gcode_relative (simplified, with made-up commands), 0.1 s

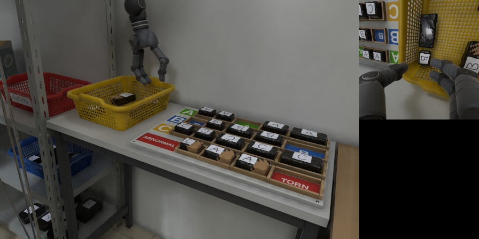R 672 -91 122, 4 -31 -95, -13 94 -31, 49, tips 0 -36 177, 15 35 178, -15 35 179. Base. Camera -123 -772 398, 76 52 -39, 59 -81 5

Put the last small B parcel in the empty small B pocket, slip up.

G91 G1 X0.3 Y0.7 Z-0.2 A-0.3 B0.0 C0.0 S48.6
